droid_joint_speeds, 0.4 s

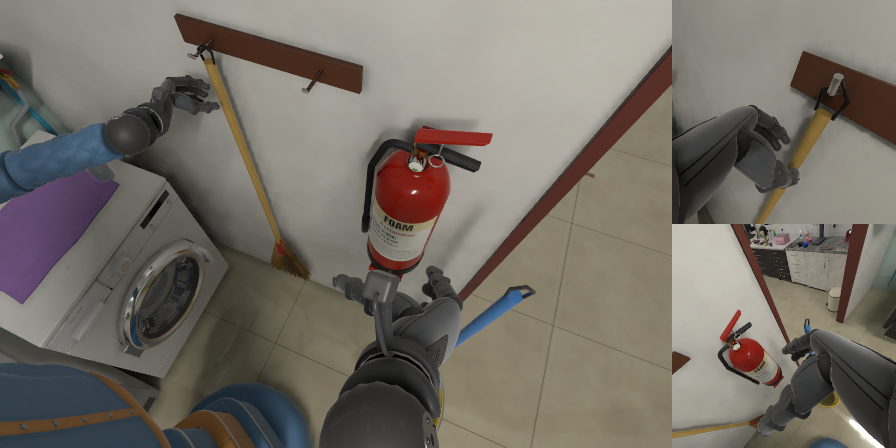R joints 84 40 -57 109 -113 86 -61, 535 -112 1511, 18 73 -66, 78 -52 -36, 96, tips 17 -11 123, 29 104 124, 6 105 125, -18 105 121. L joints 26 56 -28 100 4 -66 135, 597 492 1303, 82 -12 -57, -15 -99 -1, 37, tips 17 -20 124, 26 -74 125, 6 -74 124, -15 -74 121. Torso joints 690. Camera 401 -185 1944, 28 35 -89, 75 -66 -2

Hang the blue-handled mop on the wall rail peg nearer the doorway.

[-0.43, 0.26, -0.10, 0.02, -0.36, -0.55, -0.25, 0.08, 0.000, 0.003, -0.002, -0.001, -0.013, -0.001, 0.000, -0.012, 0.000, 0.001, -0.016, 0.000, -0.32, 0.35, 0.12, 0.61, 0.09, -0.30, 0.27, 0.54, 0.000, 0.008, 0.000, 0.001, -0.007, 0.000, 0.000, -0.008, 0.000, -0.001, -0.007, 0.000, 0.001]
